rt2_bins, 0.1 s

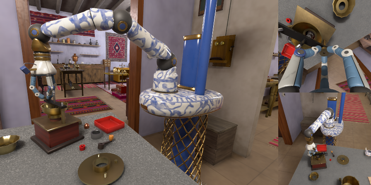R 650 -87 974, -1 2 -100, 36 -93 -2, 20, tips 0 -18 146, 14 8 146, -17 9 146. Base. Camera 641 644 1140, -52 -83 -22, -85 53 4

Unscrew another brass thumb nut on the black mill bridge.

0 127 128 128 128 127 170 246 128 128 128 128 128 128 128 128 128 128 128 128
